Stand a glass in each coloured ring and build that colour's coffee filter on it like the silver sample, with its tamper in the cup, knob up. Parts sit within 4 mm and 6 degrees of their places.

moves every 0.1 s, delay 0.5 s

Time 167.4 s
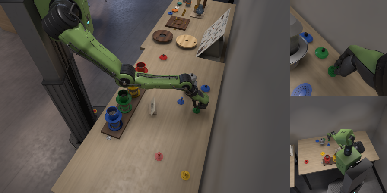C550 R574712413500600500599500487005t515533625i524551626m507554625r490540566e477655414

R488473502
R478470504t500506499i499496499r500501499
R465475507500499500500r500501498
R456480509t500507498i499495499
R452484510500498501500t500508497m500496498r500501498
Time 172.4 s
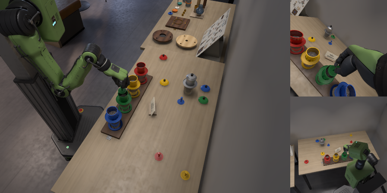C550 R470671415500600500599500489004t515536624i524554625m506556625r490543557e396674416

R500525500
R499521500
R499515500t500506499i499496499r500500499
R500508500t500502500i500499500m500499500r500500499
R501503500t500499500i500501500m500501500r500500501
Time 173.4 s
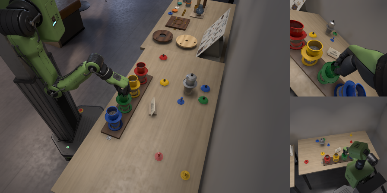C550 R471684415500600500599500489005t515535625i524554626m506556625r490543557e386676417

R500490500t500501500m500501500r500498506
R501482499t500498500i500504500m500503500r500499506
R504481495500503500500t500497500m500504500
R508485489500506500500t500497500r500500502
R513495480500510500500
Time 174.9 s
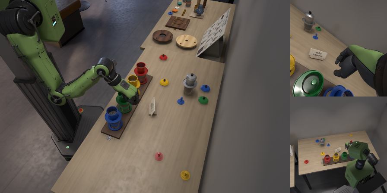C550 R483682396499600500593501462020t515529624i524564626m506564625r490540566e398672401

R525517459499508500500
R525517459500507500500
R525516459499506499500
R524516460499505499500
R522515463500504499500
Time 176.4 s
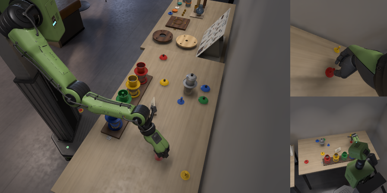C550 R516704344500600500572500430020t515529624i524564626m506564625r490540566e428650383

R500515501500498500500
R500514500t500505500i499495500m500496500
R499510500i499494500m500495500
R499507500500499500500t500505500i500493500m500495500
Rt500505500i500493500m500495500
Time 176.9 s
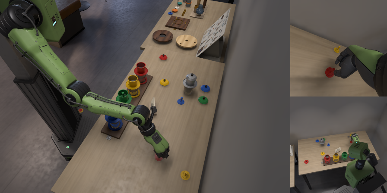C550 R516705344500600500572500431020t515529624i524564626m506564625r490540566e428650383

Rt500505500i500493500m500495500
Rt500500499i500498499m500495500
Rt500503499i499496498m500499499
Rt501509497i499495498m500498498r500500498
R500500500i499496499r500500497
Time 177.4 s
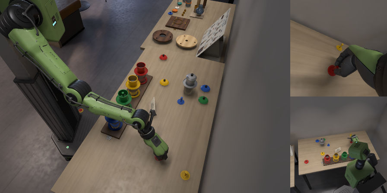C550 R516712344500600500574500432010t515534625i524558626m506560625r490540566e429650384

Rm500497499r500500497
Rr500500497
R500499500i499495498r500500497
R500491501500501500500m499496498r500500497
R499481503500502500500t502508498r500500497
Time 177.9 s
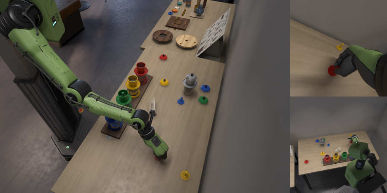C550 R516712344500600500574500432005t514535625i524554626m506556625r490540565e429650384

R496473510i499496499r500501498
R492472519t502509498r500501498
R487477531500497500500
R484483541500494500500
R483487546500491500500i498495498r500501499
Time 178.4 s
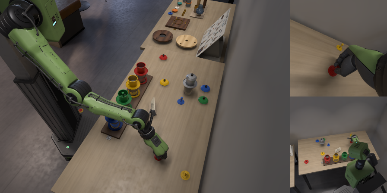C550 R516710344500600500573500432004t514536624i524553626m506557625r490540560e429650384

R483488547500490500500
R483489546500489500500
R484490544501489501500
R488492535501491501500
R492495524501493500500
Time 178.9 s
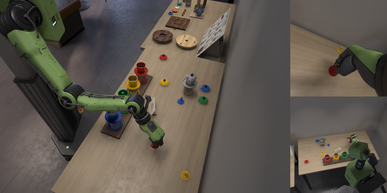C550 R511698357500600500575500434003t515537625i525554626m506556625r490541557e419658386

R497498513
hold
hold
hold
B500500501
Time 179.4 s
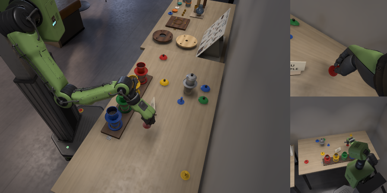C550 R502692379500600500586500449003t515537625i524554626m506556625r490542557e410666394

B500500509
Rt500508497 B500500523
B500500540
R501500502 B500500554
B500500564
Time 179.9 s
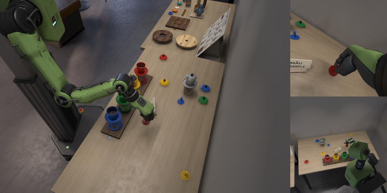C550 R501691382500600500588500452003t515537625i524554626m506556625r490542557e409667395

B500500569
B500500569
B500500565
B500500557
B501500544
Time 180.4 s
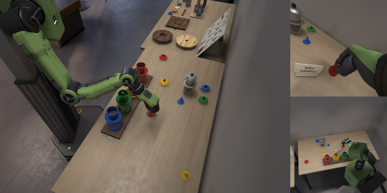C550 R509691397500600500592500461003t514537624i524553626m506557625r490542557e416667401

B501500529
R500500499 B500500513
R500500498
hold
hold
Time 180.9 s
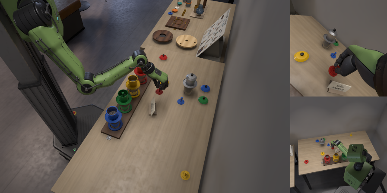C550 R520691434500600500599500485003t514537624i524553626m506557625r490542557e430667415

R500500501
hold
hold
hold
R495494505500498500500
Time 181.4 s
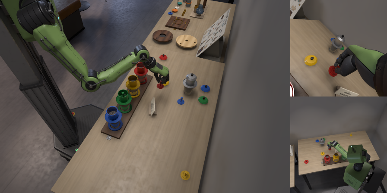C550 R522691442500600500600500490003t514537624i524553626m506557625r490542557e432667418

R490487511500496500500
R483478517500494500500
R478472522500492500500
R475469525500490500500
R473469527500488500500
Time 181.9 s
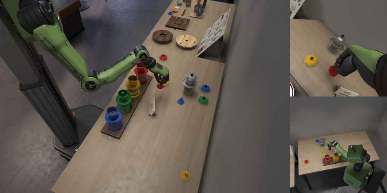C550 R522691442500600500600500490003t514537624i524553626m506557625r490542557e432667418

R472474529500487501500
R471481530500485501500
R472490529500484500500
R473496527500485500500
R478499523500487501500
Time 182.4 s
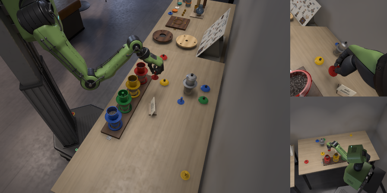C550 R512679451501600500600499503003t514537624i524553626m506557625r490542557e430668424

R484500517500490501500
R492501510t502508498m501495498
hold
R500500501500500500500
hold
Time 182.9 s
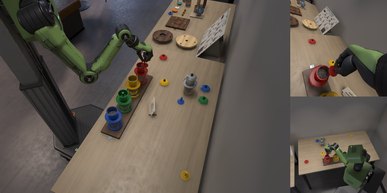C550 R497671466501600500596499529003t514537624i524553626m506557625r490542557e424671437

R500501500
R500508501500500500500
R501517501
R501523500
R500524500
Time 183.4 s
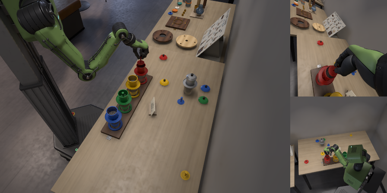C550 R493671470500600500592500538003t515537624i524553626m507557625r490542557e421671441

R500521500
R500515500t501506498i499497499m499497498
R500508500t500502500i500499500m500499500
Rt500499500i500501500m500501500
R500501500t500498500i500502500m501502500
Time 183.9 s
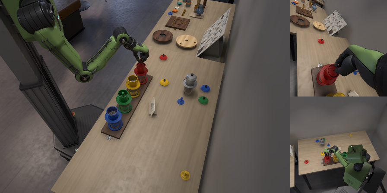C550 R493678471500600500593500538003t515537624i524553626m507557625r490542557e417672440

Rt500497500i500503500m500503500
Rt500496500i500504500m500504500
hold
Rt501500500i500504500m500501500r500499504
R500498500r500499505
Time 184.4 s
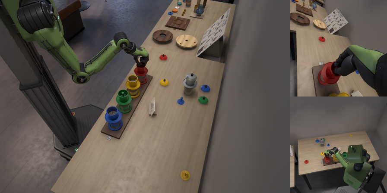C550 R493684471500600500593500538006t514535625i524554626m507558626r490542557e413674439

R500490500t500501500
R501482499t500497500i500504500m500502500r500499504
R506481496500503500500m500503500r500499504
R513485491500506500500
R521495485500509500500r500500502
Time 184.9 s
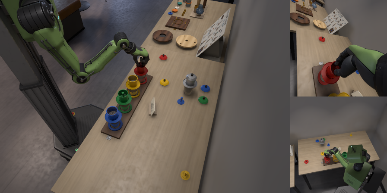C550 R493684471500600500593500538014t515532625i524560626m507562625r490542559e413674439

R527505481500511500500
R527510481500511500500
R526512481500511500500
R530515478500512500500
R535518474500513500500
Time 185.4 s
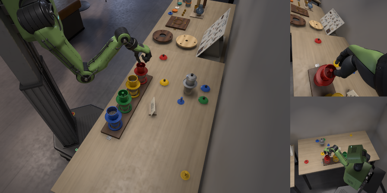C550 R497676468500600500595500532020t515529625i524564626m507564625r490540565e419672438

R538520472500512499500
R539520471500512499500
R539520471500511500500
R539520471500510500500
R539520471500509499500
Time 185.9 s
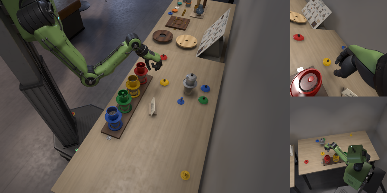C550 R512683457499600500599501511020t515529625i524564626m507564626r490540566e428669429

R539520471500508499500
R537520472500507499500
R535518474500505499500
R527514479500503499500
R519509485500502499500
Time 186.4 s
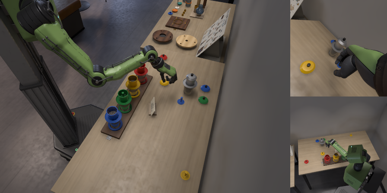C550 R534694443499600500599501490020t515529625i524564626m507564626r490540566e440663423

R509505492
hold
hold
hold
R500506500500499500500
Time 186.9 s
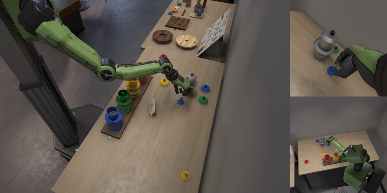C550 R551704430500600500598500480020t515529625i524564626m507564626r490540566e454652422

R500512501
R500515501500499500500
R500514501500498500500t500506500i499494500m500495500
R500510501i499493500
R500507500t500506500i500493500m500494500
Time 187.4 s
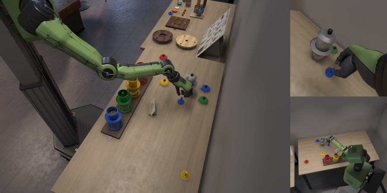C550 R553704429501600500598500479020t515529625i524564626m507564626r490540566e456650422

Rt500506499i500493499m500494499
Rt500506499i500493499m500494499
Rt500503499i500497499m499499499
Rt501508497i499497498m499498498r500500499
Rt501510496i499497498m499497498r500500497
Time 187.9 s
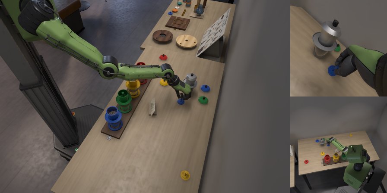C550 R553711429500600500598500482010t515534625i523559626m507560626r490540566e457649423

hold
Rt501506498r500500497
Rr500500497
R500499500
R500492500t501506499r500500497
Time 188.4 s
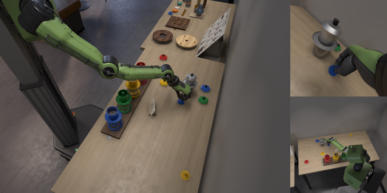C550 R553712429500600500598500482004t515537624i524555625m506558625r490540565e457649424

R499484500500501500500
R495474501500502500500
R489468503500503501500r500501499
R482467505
R479471506500502500500t501507498i499496499m500496499r500501499
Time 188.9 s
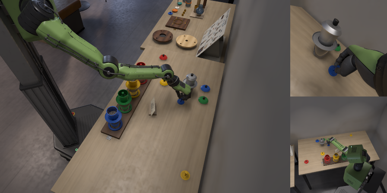C550 R553711429500600500598500482004t515537624i524555625m506558625r490540560e457649423

R481479505r500501499
R487486504
R494493502
hold
R500500501
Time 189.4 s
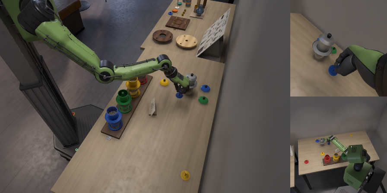C550 R547696430500600500598500478004t515537624i524555625m506558625r490541558e452653420

R500500501
hold
hold
B497500496
B486500483
B472501465
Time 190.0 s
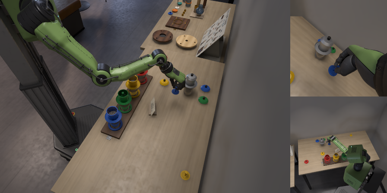C550 R543691431500600500597500477004t515537624i524554625m506557626r490542557e448657418

R496497497 B459502448
R494496496 B451503438
B447503435
R500500501 B449503438
R502501502500500500500 B455502445
Rm500495498 B465502457
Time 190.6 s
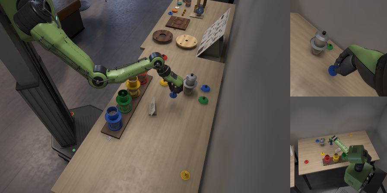C550 R537692422499600500596500472004t515537624i524554625m506557626r490542557e440657413

R502500501 B478501473
hold
R504502502
hold
hold
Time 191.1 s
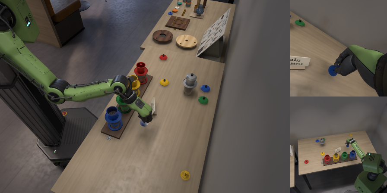C550 R495691377500600500587500451004t515537624i524554625m506557626r490542557e401657391

hold
hold
hold
hold
R496492503
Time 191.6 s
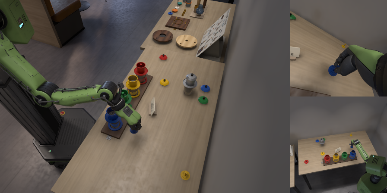C550 R487692370500600500585500447004t515537624i524554625m506557625r490542557e392657388

R489482507
R483472511500501500500
R479466515
R475465519
R471468521
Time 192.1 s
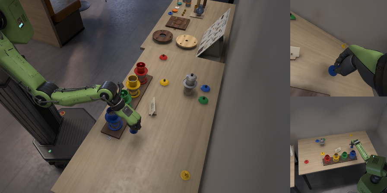C550 R486692369500600500585500447004t515537624i524554625m506557625r490542557e392657387

R466479524500497501500
R465490526500496501500
R471497522500496501500
R480500515500497501500
R490501508500498501500
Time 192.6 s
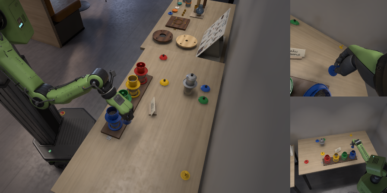C550 R477677376501600500584499446004t515537624i524554625m506557625r490542557e388659387

R497501504
hold
Rt500508498
hold
hold
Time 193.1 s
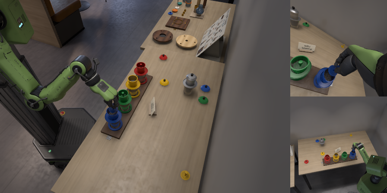C550 R461671386500600500587499451004t515537624i524554625m506557625r490542557e379665388

R499508500500500500500
R498517500
R498523500500499500500
R499524500500498500500
R500520500500498500500
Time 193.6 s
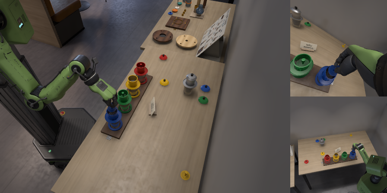C550 R460671387500600500588500452003t515537625i524554625m506557625r490542557e379665389

R500515500t500506498i499497499m500497498
R500508500t500502499i500499499m500499499
R500503500t500499500i500501500m500501500
Rt500498500i500502500m500502500
Rt500497500i500504500m500503500
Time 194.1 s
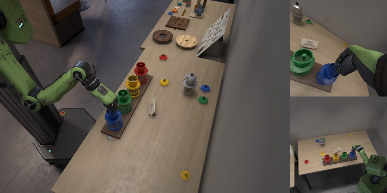C550 R459680387499600500588501453003t515537625i524554625m506557626r490542557e374667389

Rt500496500i500504500m500504500
Ri500504500m500502500
R500498500t500499500r500499504
R500489500m500499500r500498506
R502480500500501500500t501497500i499504500m500502500r500498506
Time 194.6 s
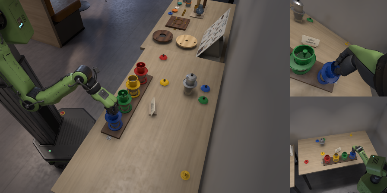C550 R460684387500600500589500454007t515536625i524556625m506559626r490542557e372668390

R507480498500502500500m500503500r500499505
R514485495
R526497491500501500500t500499500i500501500
R535507487
R534515488
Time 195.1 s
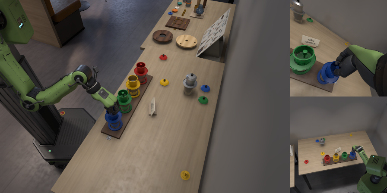C550 R460682387500600500589500454014t514532625i524560625m506562625r490541561e373668390

R530519489500499500500
R529528490500498499500
R530535489500497499500
R531540488499497499500
R531539489500497499500
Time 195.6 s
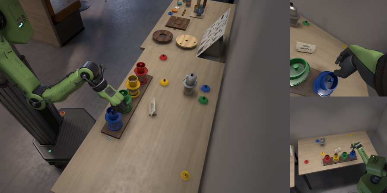C550 R470677383500600500588501452020t515529625i524564625m506565625r490540566e383663390

R525532491500497499500
R517522494
R508511497
hold
R500500499
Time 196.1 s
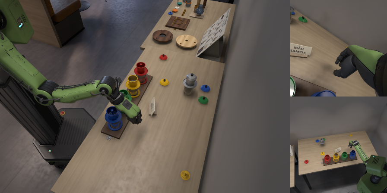C550 R487693377499600500589501455020t515529625i524564625m506565625r490540566e392658392

hold
B501500500
B506500497
B516500492
B527500484
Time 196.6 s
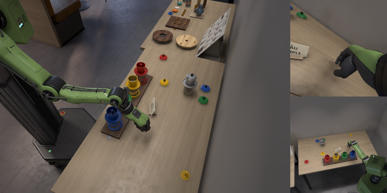C550 R495703375500600500591500457020t515529625i524564625m506565625r490540566e399653393

B538499474
B548498467
B555497464
R501501499 B561497464
B565496464
